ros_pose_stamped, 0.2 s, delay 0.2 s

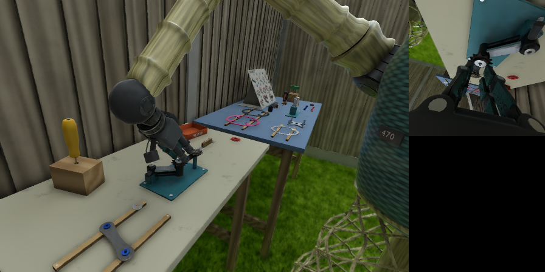R 660 -121 101, -36 -58 -73, 85 -52 0, 23. Camera 609 415 369, -2 -93 -38, -100 0 6
pose: {position: {x: 0.6598, y: -0.1210, z: 0.1010}, orientation: {x: 0.812, y: 0.455, z: -0.320, w: 0.178}}
gripper: {position: 0.0235}

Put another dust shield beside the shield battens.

pose: {position: {x: 0.6600, y: -0.1219, z: 0.1029}, orientation: {x: 0.812, y: 0.455, z: -0.320, w: 0.177}}
gripper: {position: 0.0219}
